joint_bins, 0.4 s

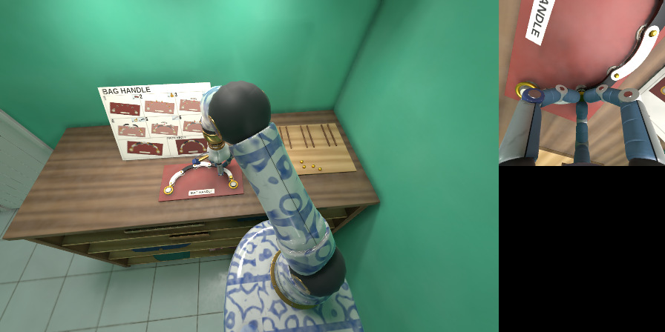R joints -37 38 -13 103 13 41 17, 478 212 30, 0 0 -100, 100 0 0, 8, tips 0 -12 133, 10 6 133, -10 6 133. Torso joints 519. Base. Head -6 56. Camera 11 144 711, 56 -6 -82, -10 -99 0

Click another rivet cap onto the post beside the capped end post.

129 131 129 128 129 125 127 0 128 133 123 122 124 122 134 126 122 128 128 128 128 128 128
